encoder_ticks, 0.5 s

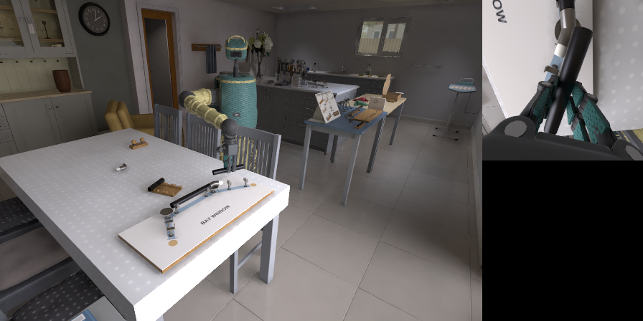R joints 100 17 71 55 108 82 103, 980 -91 871, 0 1 -100, -92 -39 0, 27. Torso joints 537. Base. Camera 2261 -152 1483, -91 9 -40, 8 100 2
3183,2241,2850,2678,3273,2981,3216,27,537,0,0,2048

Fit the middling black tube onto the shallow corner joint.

3163,2194,2844,2652,3275,2956,3304,0,538,0,0,2048
